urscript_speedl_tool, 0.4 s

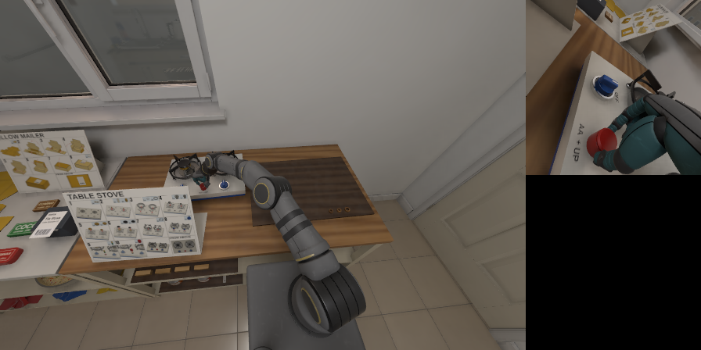R -290 670 522, 0 100 0, -94 0 34, 15, tips 11 20 105, 14 57 105, 6 37 59. Base. Head -6 49. Camera 754, 0 75 66, 100 0 0

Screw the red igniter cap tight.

speedl(in_tool([0.000, 0.000, 0.000, 0.00, 0.00, 0.00]), a=5)
rq_move(187)
set_thumb([-0.021, -0.025, 0.004])
set_index([0.013, 0.024, 0.004])
set_middle([0.000, 0.000, 0.000])
set_base([0.000, 0.000, 0.000])
set_head([0.00, 0.00])
